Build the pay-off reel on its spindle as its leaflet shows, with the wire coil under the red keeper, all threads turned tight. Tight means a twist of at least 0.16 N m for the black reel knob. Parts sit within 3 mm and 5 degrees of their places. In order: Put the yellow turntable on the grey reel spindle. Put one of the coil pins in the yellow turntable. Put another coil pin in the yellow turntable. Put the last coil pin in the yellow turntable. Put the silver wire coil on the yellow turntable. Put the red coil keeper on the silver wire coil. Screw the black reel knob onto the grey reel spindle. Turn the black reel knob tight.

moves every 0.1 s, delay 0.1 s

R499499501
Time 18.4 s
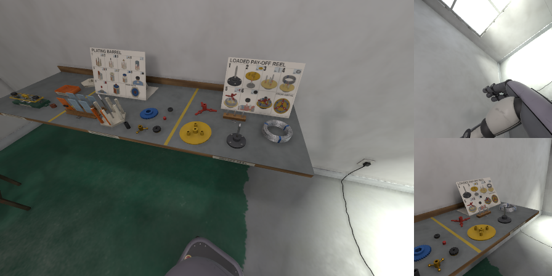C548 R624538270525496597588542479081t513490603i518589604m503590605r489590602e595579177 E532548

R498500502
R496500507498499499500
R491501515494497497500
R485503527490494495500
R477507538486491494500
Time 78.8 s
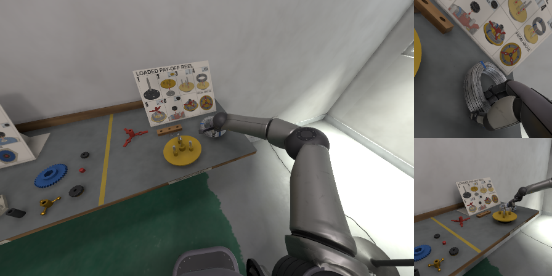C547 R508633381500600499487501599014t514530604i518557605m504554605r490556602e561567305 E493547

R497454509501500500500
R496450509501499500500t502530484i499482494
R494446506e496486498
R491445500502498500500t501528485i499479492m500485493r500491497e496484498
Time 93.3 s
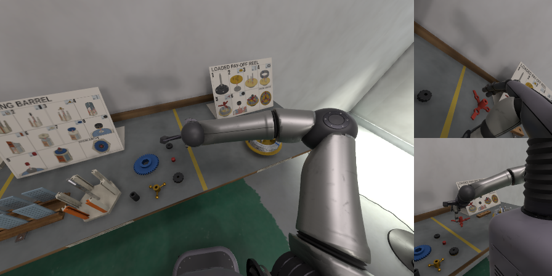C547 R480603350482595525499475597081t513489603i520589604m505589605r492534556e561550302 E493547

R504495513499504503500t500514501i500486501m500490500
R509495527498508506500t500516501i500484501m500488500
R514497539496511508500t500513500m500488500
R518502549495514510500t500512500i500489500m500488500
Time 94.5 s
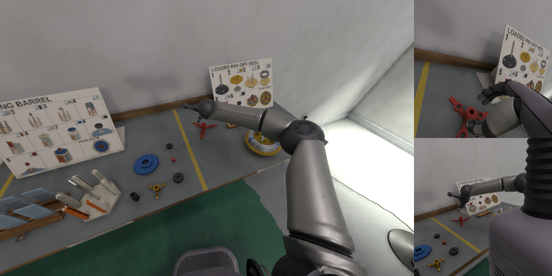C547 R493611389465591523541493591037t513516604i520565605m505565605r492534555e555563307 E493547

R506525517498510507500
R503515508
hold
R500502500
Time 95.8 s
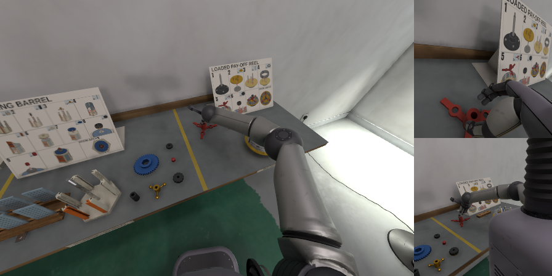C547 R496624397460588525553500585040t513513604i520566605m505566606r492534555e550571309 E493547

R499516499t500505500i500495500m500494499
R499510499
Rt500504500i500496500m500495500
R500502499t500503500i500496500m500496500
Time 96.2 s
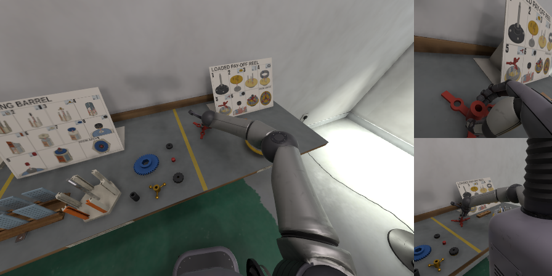C547 R496630397460588525553500585031t513517604i520561605m505561605r492534555e549574309 E493547

Rt500503500i500496500m500496500
Rt500503500i500496500m500495500
R499499499t500503500i500496500
Rt500499500i500496500m500501500
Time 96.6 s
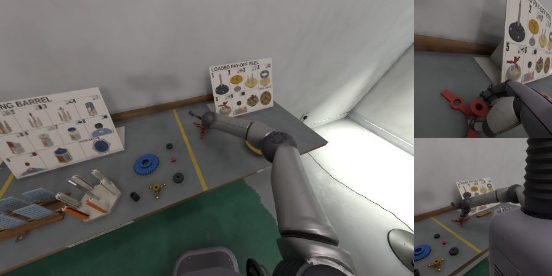C547 R496631397460588525553500585023t513520604i520556605m505556605r492534555e549574309 E493547

Ri500497500
Rt500508498i499497499m500496498
R499497498t501515496i499495498m500492497r500500498
R500492496t501511498i499497499m500494499
R502483493t501510498i500496499r500500497
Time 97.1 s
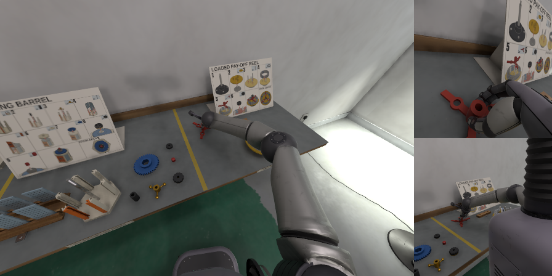C547 R496631396460588525553500585021t512521604i520555605m505555605r492534554e549574309 E493547

R505471488t501512497i499495498m500494498
R508460483500501500500t501514497i499493498m500493497r500500498
R511451481500503500500t502515496m500492497r500500498e525474491
R517446481500506500500t502517496i499492498m499491497r500500498e525474490
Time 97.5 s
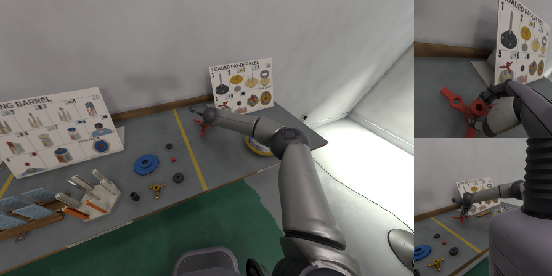C547 R498622393460588525554500584021t513522604i520555605m505555605r492534552e553569308 E493547

R525445483500508500500t502519494i499491497m499490496r500500498e527474487
R536449482500510500500r500500498e532477484
R545456481499511500500t502519494i499490497r500501498
R552464479499511500500
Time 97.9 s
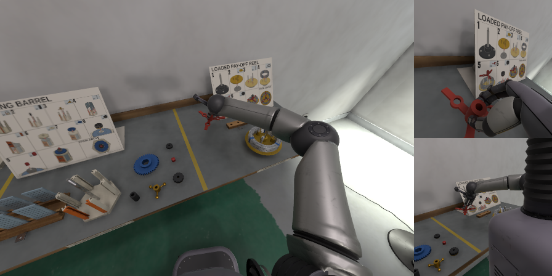C547 R507605388463588529561500579020t513522604i520555605m505555605r492534549e562561305 E493547

R557471478499511499500
R560478476500511499500
R562483476500511499500r500501499
R563488475500511500500
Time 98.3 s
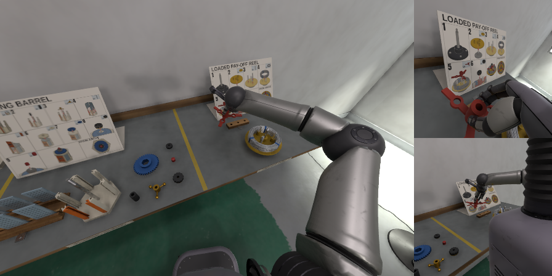C547 R525596381467588533570500571020t513522604i520555605m505555605r492535548e575556297 E493547

R563491475500511500500
R562495475500512500500
R563498475500512500500
R561502476499511500500
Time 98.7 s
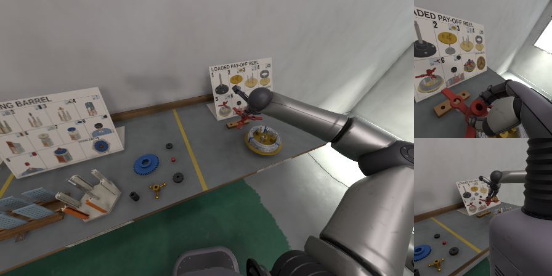C547 R546593373471588537579500561020t513522604i520555605m505555605r492535547e588557286 E493547

R559505477499511500500
R550509480499509500500
R538509485500507499500
R523508491500505499500
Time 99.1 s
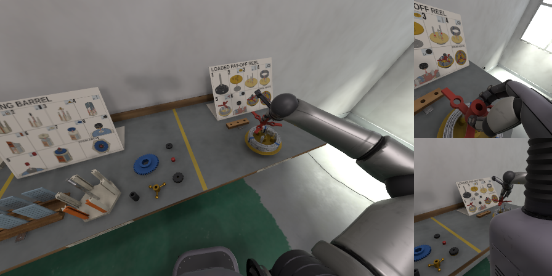C547 R565595366475588540586500552020t513522604i520555605m505555605r492535547e598562275 E493547

R511504495
hold
hold
hold
R500500499
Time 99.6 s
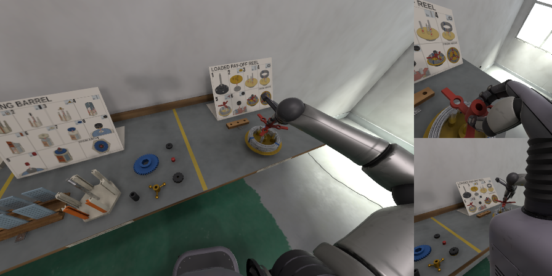C547 R570597365478589541587500549020t513522604i520555605m505555605r492535547e600564272 E493547

R499501500499499498500t501519494i499491497m500489495r499501499
R499502500498498497500
R499503500498497496500
R499506500498498497500
R499509500498498497500e500505502
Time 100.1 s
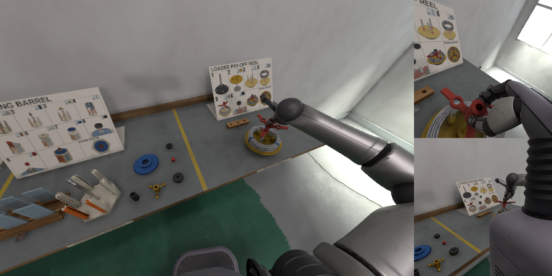C547 R570598365479590539586498550020t512522604i520555605m505555605r491536546e600564272 E493547

R499513500499499498500
R499516499
R499518499
R499520499
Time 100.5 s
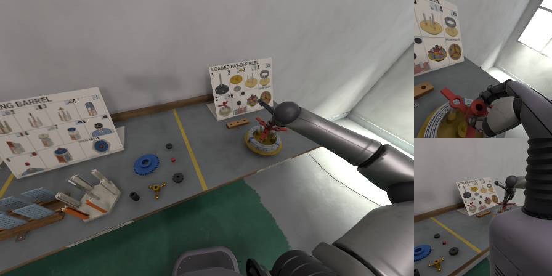C547 R570602365481591537586497552020t512522604i520555605m505555605r491536546e600565273 E493547

R499521499
R499523499
R499519499
R499514499
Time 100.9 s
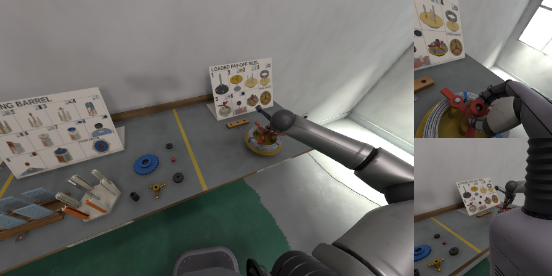C547 R570609365481591537586497552020t512522604i520555605m505555605r491536546e600567273 E493547

hold
hold
hold
Rt502514496i499493498m500491496
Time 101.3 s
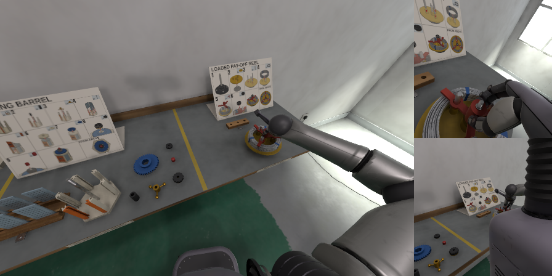C547 R570613365481591537586497552020t513522604i520555605m505555605r491536546e600568273 E493547

Rt501505499i500498500m500497499
Rt500499500i500501500m500501500
R499498500t500498500i500502500m500502500
Rt499497500i500503500m500504500
Rt500496500i500504500m500504500
Rt500493500i500507500m500508500r500499504
Rt500495500
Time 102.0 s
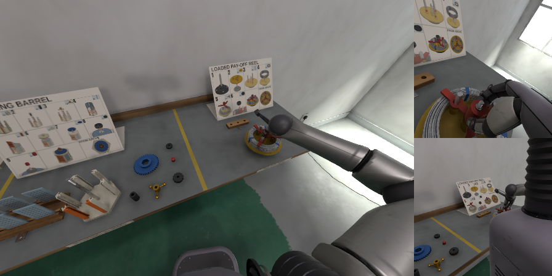C547 R570613365481591537586497552029t513518604i520559605m505559605r491536546e600568273 E493547

Rr500500505
Rr501499505
R499493499
R498486499500498499500t500497500i500504500m500504500r500499503
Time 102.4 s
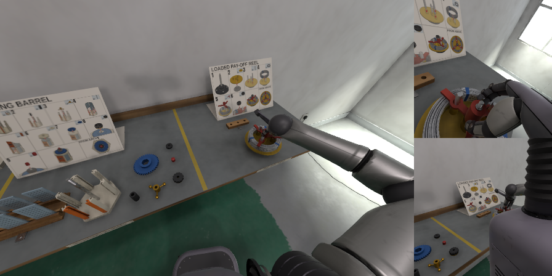C547 R570613365481591537586497552038t512514604i520564605m505565605r491535553e600568273 E493547

R493473499500495498500r500499502
R485464499499490497500t500497500m500503500
R471460500499485496500
R458463500498480494500
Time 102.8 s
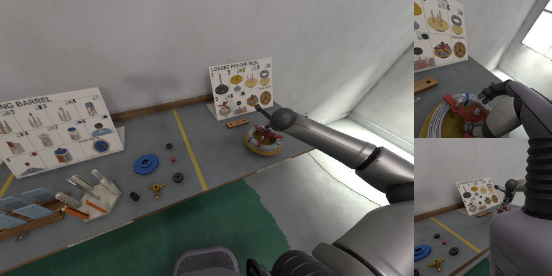C547 R567604365480591536582495557044t512511604i520568605m505568605r492534555e600566273 E493547

R446472500498477494500
R438481499498476493500
R434490499498476493500e482487522
R432496498498476493500
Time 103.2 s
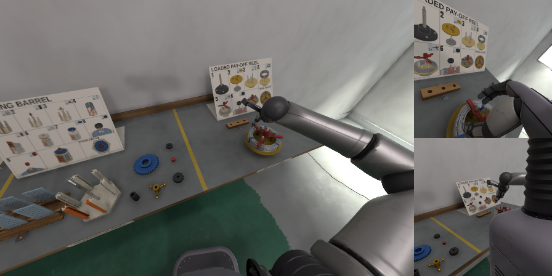C547 R550596365479593528565492576045t512511604i520568605m505568605r492534555e596561277 E493547

R432501498498476493500
R432504498498475494500
R432507499498475493500
R432509499498475494500
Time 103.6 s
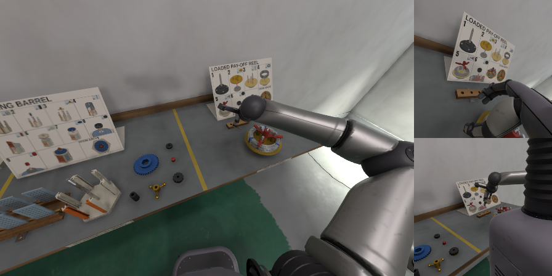C547 R529596364480596521541489591045t512511604i520568605m505568605r492534555e589557285 E493547

R432511499498476493500e466495527
R433512498498476494500e464498527
R433514498499476493500e462500526
R433515498499475494500
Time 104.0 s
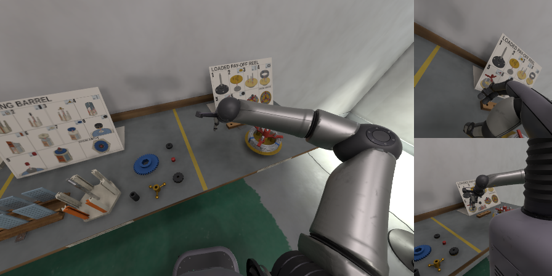C547 R507600364483598513514490599045t512511604i520568605m505568605r492534555e578554294 E493547

R433517498499475493500
R434518498498476494500
R434520498498476493500
R435521498498476494500
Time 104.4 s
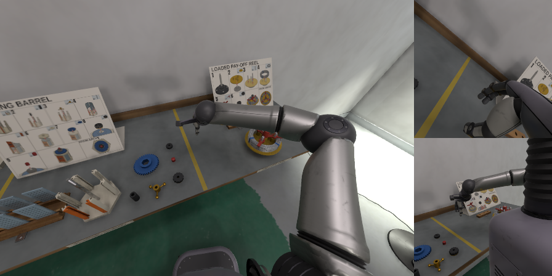C547 R486606363488599507485492599045t512511604i520568605m505568605r492534555e564554302 E493547

R436524498499476493500
R438526498499476494500e449521514
R442529498499476494500
R448531498498478494500
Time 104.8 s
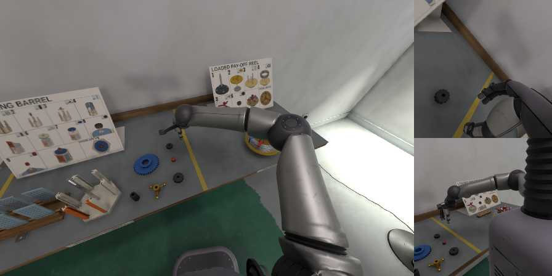C547 R465614363494600502459496591045t512511604i520568605m505568605r492534555e547558307 E493547

R461529498499482495500
R473523498500487497500
R485514498500492499500
R494506499
